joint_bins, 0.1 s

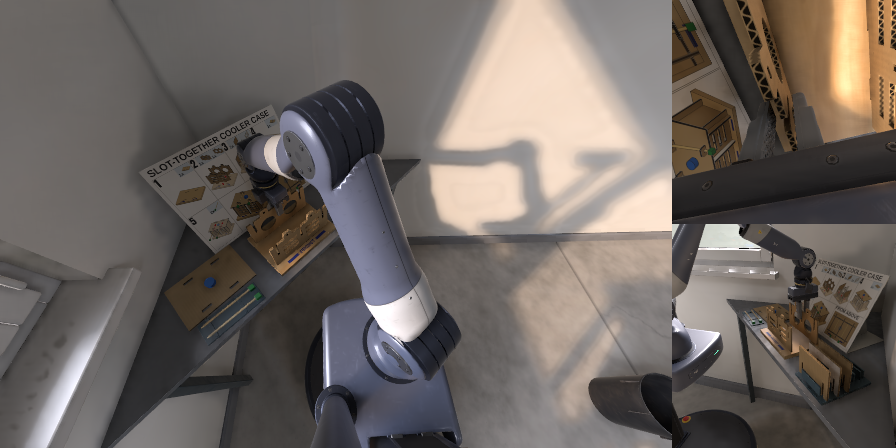R joints -39 43 77 0 60 85, 452 315 896, -1 0 -100, -73 -69 1, 20. Torso joints 474. Base. Camera 11 151 1486, 54 -3 -84, -5 -100 0

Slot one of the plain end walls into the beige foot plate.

128 124 125 128 135 128 46 128 128 128 128
